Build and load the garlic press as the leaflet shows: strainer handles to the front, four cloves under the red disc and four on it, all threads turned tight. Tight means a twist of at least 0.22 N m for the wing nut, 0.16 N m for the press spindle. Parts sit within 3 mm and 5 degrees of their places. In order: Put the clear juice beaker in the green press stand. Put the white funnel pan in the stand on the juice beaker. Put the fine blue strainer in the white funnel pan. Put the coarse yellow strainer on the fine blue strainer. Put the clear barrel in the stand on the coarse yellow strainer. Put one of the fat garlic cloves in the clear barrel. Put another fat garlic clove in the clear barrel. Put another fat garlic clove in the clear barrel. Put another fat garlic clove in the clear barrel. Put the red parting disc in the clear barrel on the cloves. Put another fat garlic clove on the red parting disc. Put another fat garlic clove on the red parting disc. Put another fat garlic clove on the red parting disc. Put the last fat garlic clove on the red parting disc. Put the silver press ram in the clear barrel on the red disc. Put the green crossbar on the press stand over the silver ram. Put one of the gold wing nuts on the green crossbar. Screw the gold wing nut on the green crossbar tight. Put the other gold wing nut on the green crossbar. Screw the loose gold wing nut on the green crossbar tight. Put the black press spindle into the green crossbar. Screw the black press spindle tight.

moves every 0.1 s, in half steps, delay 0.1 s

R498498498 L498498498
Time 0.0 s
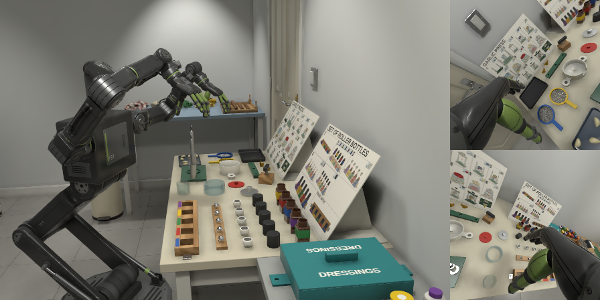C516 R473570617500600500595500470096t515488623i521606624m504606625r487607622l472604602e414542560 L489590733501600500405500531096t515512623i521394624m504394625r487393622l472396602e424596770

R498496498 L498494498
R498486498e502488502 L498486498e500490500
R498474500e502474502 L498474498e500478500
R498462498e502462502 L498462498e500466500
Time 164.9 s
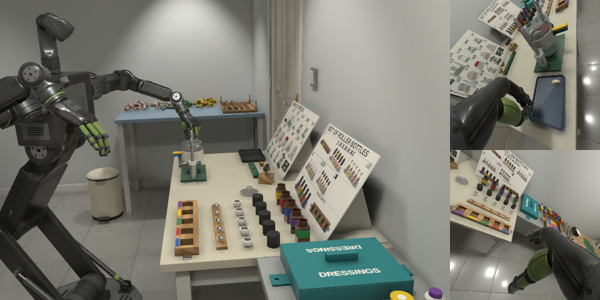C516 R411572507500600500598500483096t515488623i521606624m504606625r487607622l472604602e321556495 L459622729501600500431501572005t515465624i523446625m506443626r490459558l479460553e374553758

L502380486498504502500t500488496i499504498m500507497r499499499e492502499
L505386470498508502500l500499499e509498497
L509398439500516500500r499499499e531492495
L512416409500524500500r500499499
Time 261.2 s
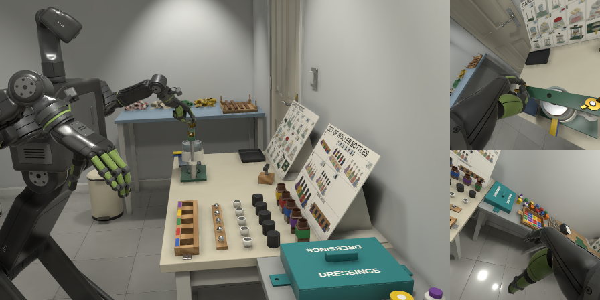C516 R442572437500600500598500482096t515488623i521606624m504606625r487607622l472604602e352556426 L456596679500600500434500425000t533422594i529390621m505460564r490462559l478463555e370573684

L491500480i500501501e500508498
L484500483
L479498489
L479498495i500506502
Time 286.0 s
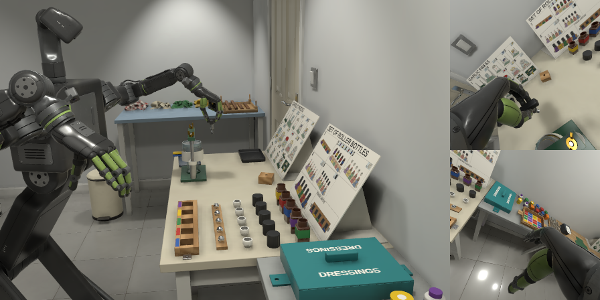C516 R442572437500600500598500482096t515488623i521606624m504606625r487607622l472604602e352556426 L486584662502600500400502501011t515466624i524440625m506440625r490457556l478458551e395564689

L412476535502488502500
L446510522e459534488
L476526511499498504500e477526490
L493516503e490510497
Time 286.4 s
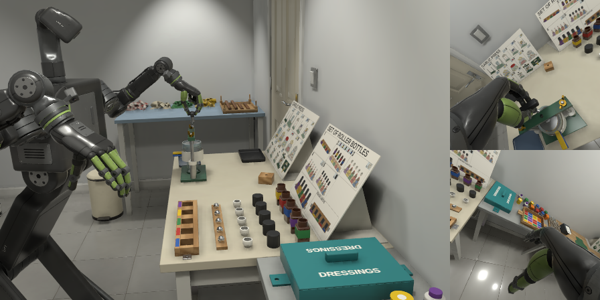C516 R441572437500600500598500482096t515488623i521606624m504606625r487607622l472604602e352556426 L468579670502600501400502493011t515466624i524440625m506440625r490457556l478458551e382574686

hold
hold
hold
hold
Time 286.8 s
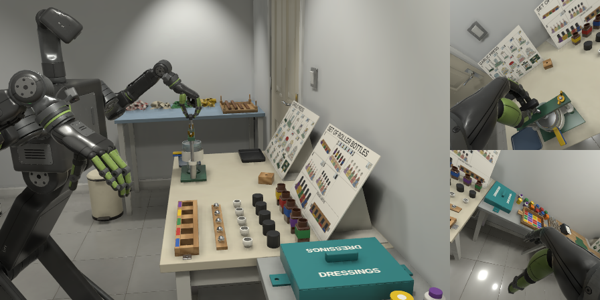C516 R442572437500600500598500482096t515488623i521606624m504606625r487607622l472604602e352556426 L467582670500600500400500493011t515466624i524440625m506440625r490457556l478458551e381575685

hold
L502500500
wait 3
L500502500
L500506500500500498500
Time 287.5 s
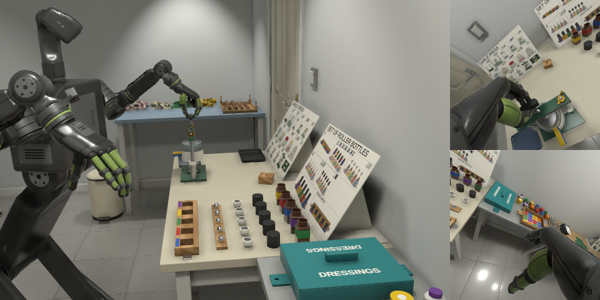C516 R442572437500600500598500482096t515488623i521606624m504606625r487607622l472604602e352556426 L467582670500600500400500493011t515466624i524440625m506440625r490457556l478458551e381575685

L500508500
L500508502
L500510502
L500510500
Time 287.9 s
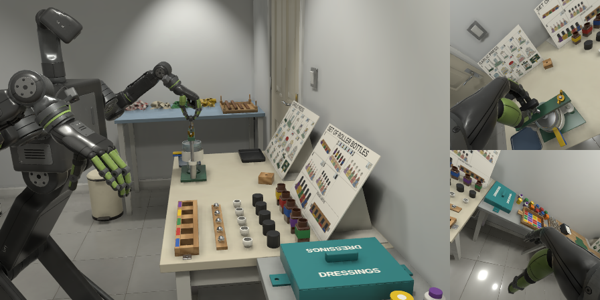C516 R442572437500600500598500482096t515488623i521606624m504606625r487607622l472604602e352556426 L467584670501600500400501493011t515466624i524440625m506440625r490457556l478458551e380576685

L500510500
L500510500
L500510500
L500510498
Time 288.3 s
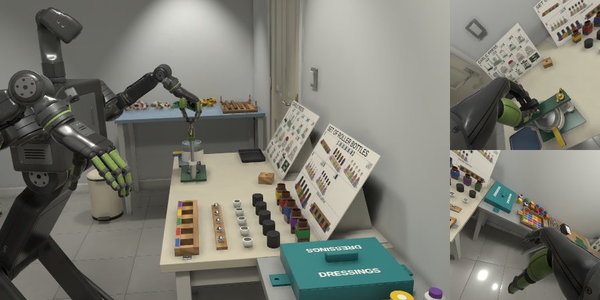C516 R442572437500600500598500482096t515488623i521606624m504606625r487607622l472604602e352556426 L467586671501600500400501493011t515466624i524440625m506440625r490457556l478458551e378577685

L500510498
L500510500
L500510500
L500510500
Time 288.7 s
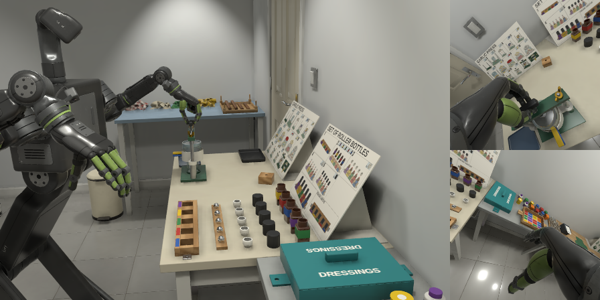C516 R442572437500600500598500482096t515488623i521606624m504606625r487607622l472604602e352556426 L467589671501600500400501493011t515466624i524440625m506440625r490457556l478458551e377577684

L500506502500498500500t500486495
L500498500500500500500
hold
hold
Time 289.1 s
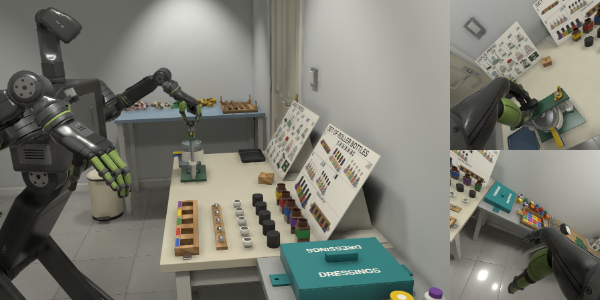C516 R442572437500600500598500482096t515488623i521606624m504606625r487607622l472604602e352556426 L467589670502600501400502493011t515466624i524440625m506440625r490457556l478458551e376577684

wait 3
L502500502t500492498i499504499m500504498
Lt500499500i500501500m500501500
Lt500502500i500498500m500498500
Lt500504500i500496500m500496500
Lt500504500i500495500m500495500
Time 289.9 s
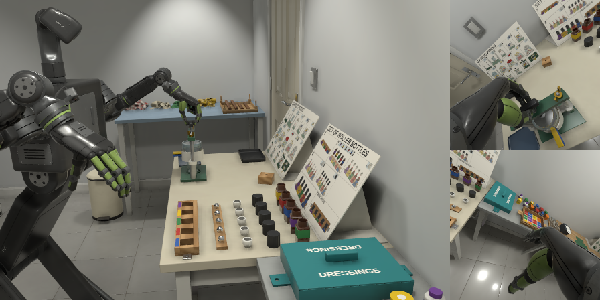C516 R442572437500600500598500482096t515488623i521606624m504606625r487607622l472604602e352556426 L467589670502600500400502493014t516468624i524439625m507439625r490457556l478458551e376577684

Li500497500
Lt500502500i500498500m500497500r500501502l500501501
Lt500502500i500499500r500502506l501502505
L498486500i500498500m500499500r500502504l500502504
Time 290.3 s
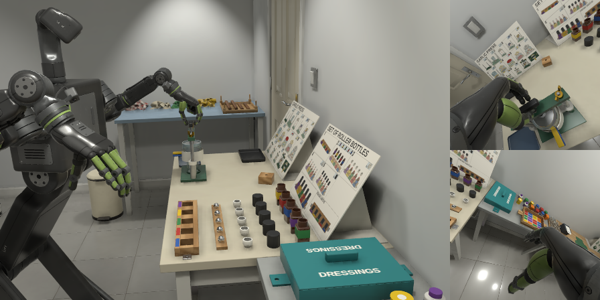C516 R442572437500600500598500482096t515488623i521606624m504606625r487607622l472604602e352556426 L467589671502600500400502493022t515471624i524435625m507434625r490457556l478458551e376577684

L493464503t500502500r500502506l501502505
L476458512r500501505l501501504
L441474527500500502500r500501505l501501504e470524485
L424492535r500500502e453536475
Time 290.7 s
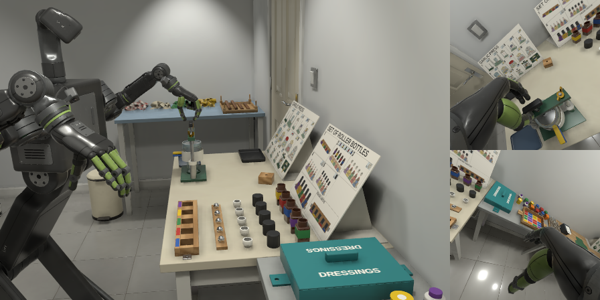C516 R442572437500600500598500482096t515488623i521606624m504606625r487607622l472604602e352556426 L464584672502600501400502493025t515473624i524433625m507433625r490460563l478461557e377576684

L435498528r500500501l500500501e459530478
L457498518e472514486
L482498509e489506494
hold
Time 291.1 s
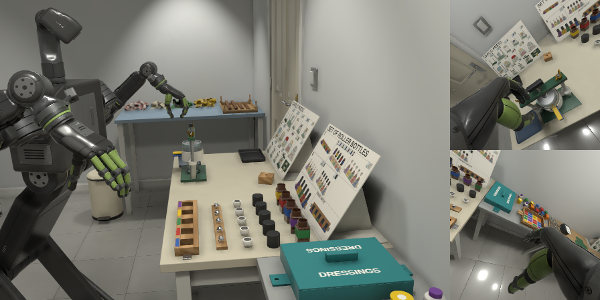C516 R441572437500600500598500482096t515488623i521606624m504606625r487607622l472604602e352556426 L450583678501600500400501493026t515474624i524433625m507433625r490460566l479461559e368583680

hold
hold
hold
hold
